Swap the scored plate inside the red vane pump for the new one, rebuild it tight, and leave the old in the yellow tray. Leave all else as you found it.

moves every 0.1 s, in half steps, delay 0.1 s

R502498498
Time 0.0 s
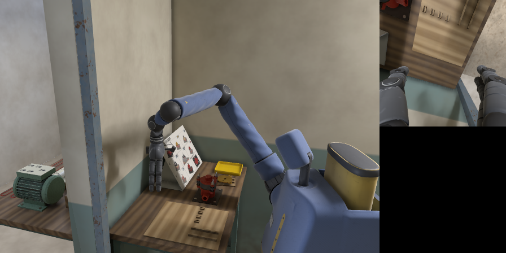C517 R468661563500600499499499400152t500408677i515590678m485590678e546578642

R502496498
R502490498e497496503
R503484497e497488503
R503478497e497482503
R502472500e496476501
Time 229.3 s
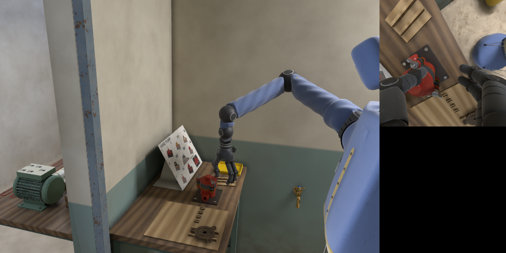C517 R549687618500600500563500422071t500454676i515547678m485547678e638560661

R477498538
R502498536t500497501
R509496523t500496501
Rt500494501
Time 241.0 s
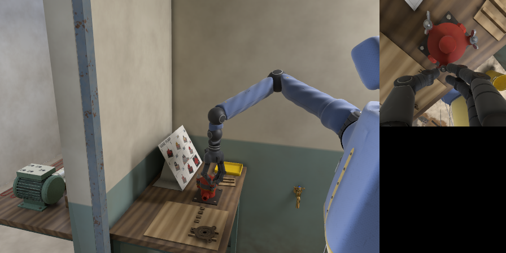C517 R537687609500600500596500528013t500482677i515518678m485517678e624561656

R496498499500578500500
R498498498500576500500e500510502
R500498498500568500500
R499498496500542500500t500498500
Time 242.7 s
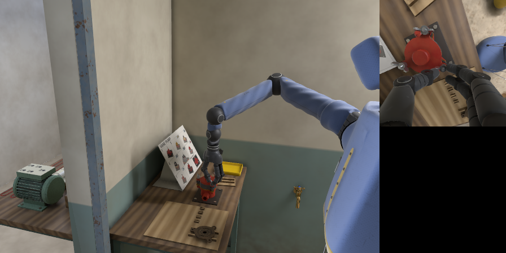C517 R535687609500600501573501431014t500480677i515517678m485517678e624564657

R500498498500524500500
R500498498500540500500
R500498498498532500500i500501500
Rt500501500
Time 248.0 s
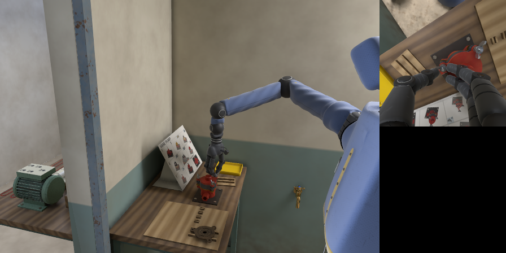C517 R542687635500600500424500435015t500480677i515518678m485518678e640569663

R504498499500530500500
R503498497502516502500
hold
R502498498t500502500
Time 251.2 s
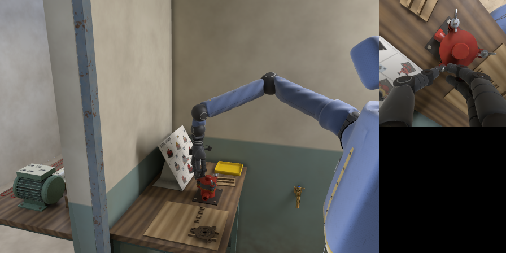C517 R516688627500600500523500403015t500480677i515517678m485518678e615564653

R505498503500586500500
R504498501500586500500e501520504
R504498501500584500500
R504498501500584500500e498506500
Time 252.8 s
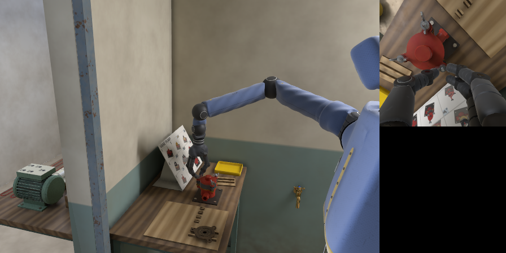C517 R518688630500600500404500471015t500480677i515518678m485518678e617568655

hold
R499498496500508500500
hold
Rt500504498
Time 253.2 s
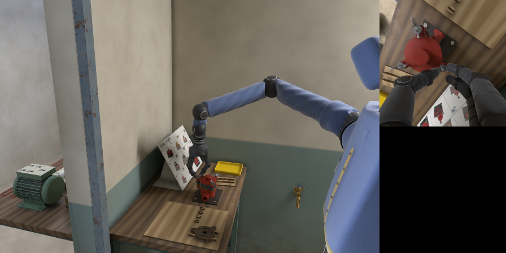C517 R518688630500600500402500479015t500480677i515517678m485518678e617567655

R499498496500510500500
R501498496500526502500
R501498496500540502500e502506502
R501498496500530500500
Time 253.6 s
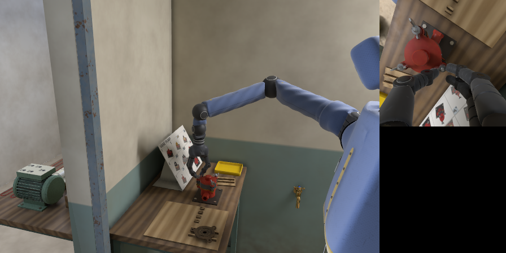C517 R518688630500600500401500489015t500480677i515517678m485518678e618568655

Rt500505499
R499498496502510500500
Ri500502500
hold
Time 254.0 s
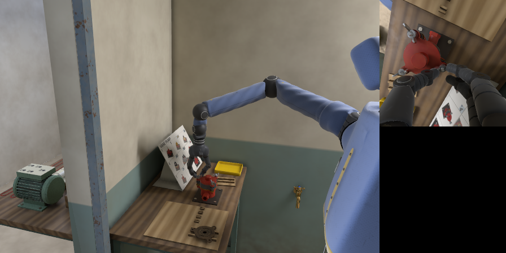C517 R518688630500600500400500495015t500480677i515517678m485518678e617567655

R499498496500506500500t500501499i500506500m500503500
R497496497500492500500t500490499i500516500m500512500
R497494495500476500500t500479499i500527500m500520500
R497486495500468502500t500467499i500539499m500525500
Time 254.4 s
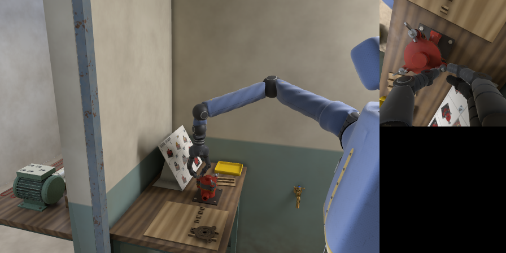C517 R518688630500600500401500487025t500477676i515524677m485525678e617567654

R499476496500466502500t500463498i500531498m500527499
R502462498500472500500t500473500i500522500m500526500
R502454491500478500500t500486501i500510501
R501466467500482500500t500496501i500503501e490480492
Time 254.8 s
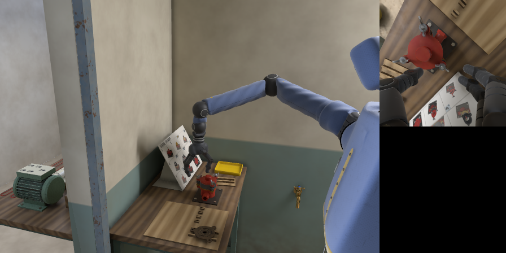C517 R517682629500600500407500464100t500437675i515562677m485557679e618563654

R504482440502484500500t500500501
R506492421502482500500m500501499
R506498415500480498500
R508498414498480498500e472498485
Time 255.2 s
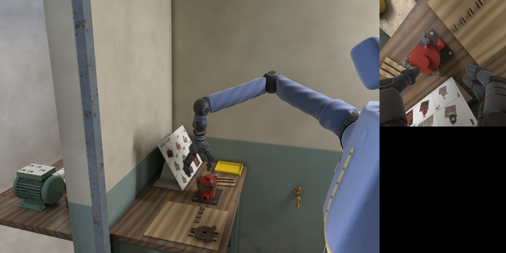C517 R518679616499600501413500451104t500436677i515563678m485562678e614561652

R508498414498480500500e472494483
R508500412500480500500
R508504414500480500500
R506506415498480500500
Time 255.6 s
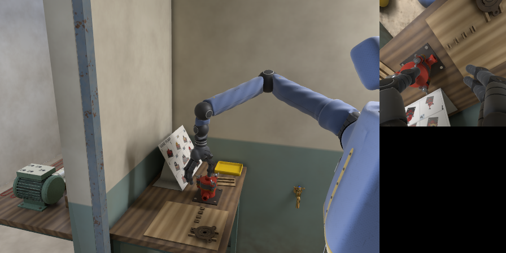C517 R520679597500600501421500438104t500436677i515563678m485562678e607559648

R507510417498480500500e465504481
R509514416498480500500
R507516417498482500500
R507520417500482500500
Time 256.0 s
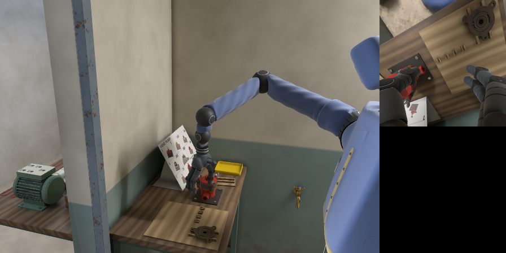C517 R521683579499600500432499427104t500436677i515563678m485562678e598560643

R507524419500480500500e453512469
R507526419498480500500e454514469
R507526419498482500500e454516467
R507526419498482500500
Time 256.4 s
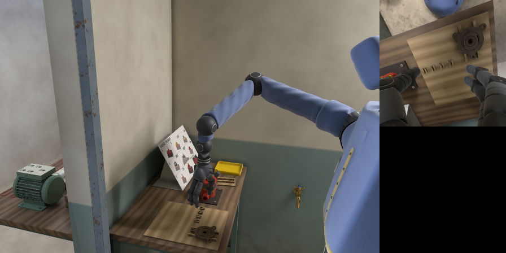C517 R522689561499600500443500418104t500436677i515563678m485562678e587562635

R508526421500482500500
R507524427500482500500
R506522433498484500500
R505518446498488500500
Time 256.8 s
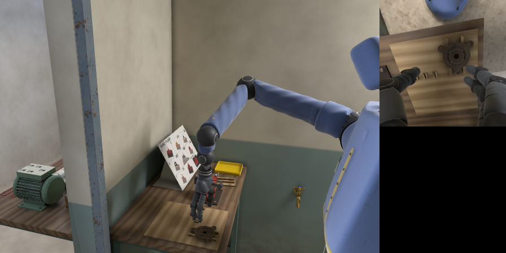C517 R523695545500600500455500411104t500436677i515563678m485562678e576567627

R505512458500490500500e474508475
R504508469500492500500
R502504479
R502500489
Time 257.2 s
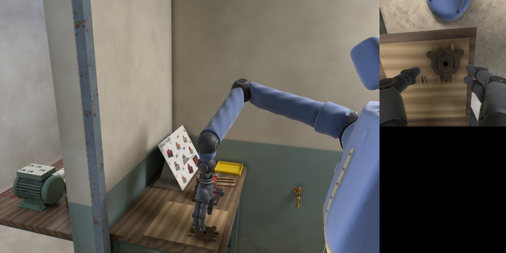C517 R523698537500600499461499408104t500436677i515563678m485562678e572568622

hold
R502498498
R502498498500498500500
hold
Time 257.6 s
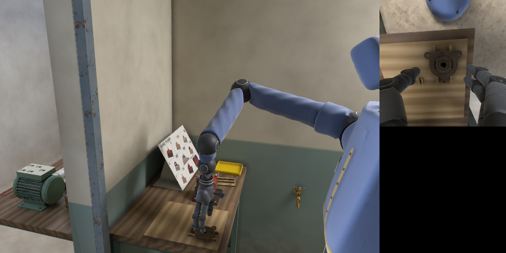C517 R524698536500600499461499408104t500436677i515563678m485562678e572568622

hold
R503512493
R504528491500498500500
R505540493
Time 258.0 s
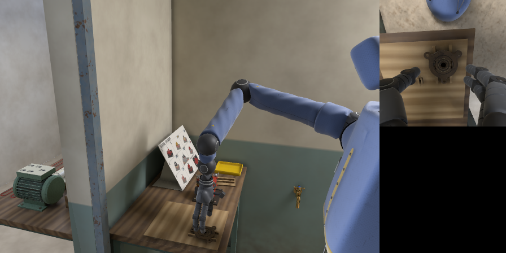C517 R524700535500600499462499407104t500436677i515563678m485562678e571570621

R503546495
R502538498e496526501
R502524498
R502510498
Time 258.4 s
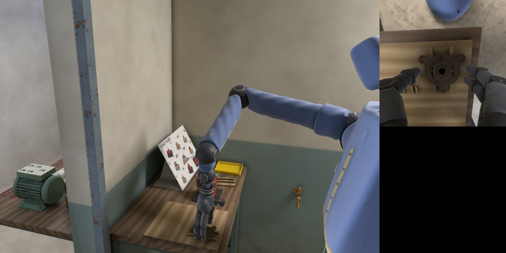C517 R524709535500600499463499407104t500436677i515563678m485562678e569576621

hold
hold
R502484498
R502470498
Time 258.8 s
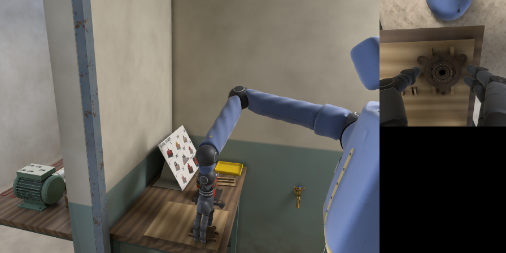C517 R524710535500600499463499407104t500436677i515563678m485562678e569576621

R502452498
R502442498
R502448498e509466502
R502464498
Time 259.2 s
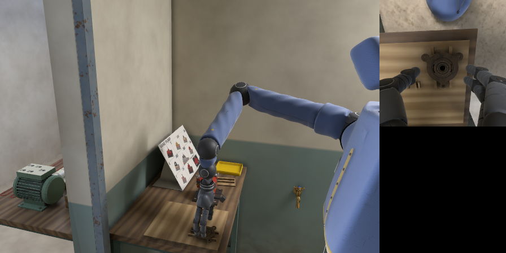C517 R524700535499600499463499407104t500436677i515563678m485562678e571568622

R499480496
hold
hold
hold
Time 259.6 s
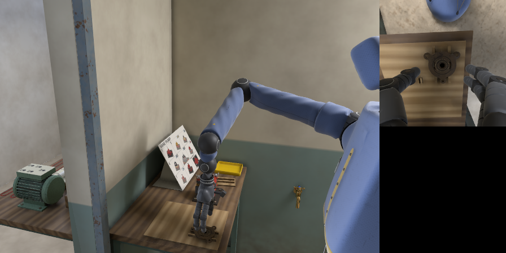C517 R524696535500600499463499407104t500436677i515563678m485562678e571567622

R502516500
R500536502500502502500
R500554502
R502558500e494542501
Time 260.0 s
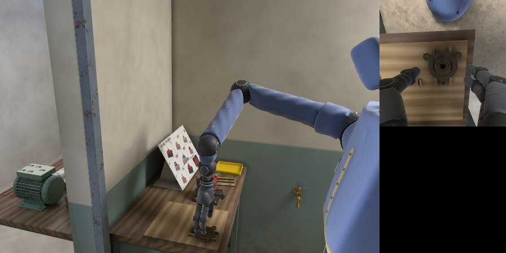C517 R524702536499600499462499407104t500436677i515563678m485562678e571572622

R502548498500500500500e493532497
R502530498
R502512498
R502502498
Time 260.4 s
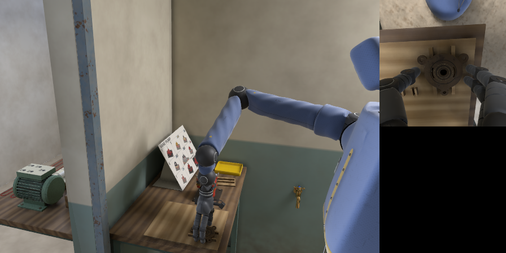C517 R524712536500600499462499408104t500436677i515563678m485562678e569577621

hold
hold
Rt500504500i500495500m500495500
Rt500512500i500487500m500487500
Ri500487500m500487500
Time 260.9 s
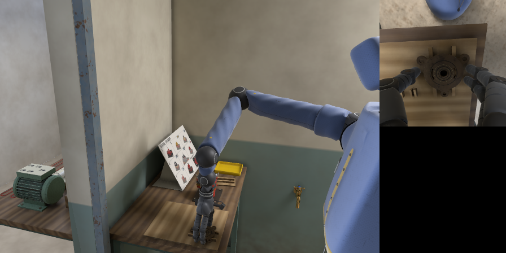C517 R524712536499600499462499408100t500438677i515560678m485560678e569577621

Rt500508500i500495500m500495500
Rt500494500
Rt500501500i500495500m500495500
Rt500509500i500489500m500489500
Rt500516499i500486499m500486499
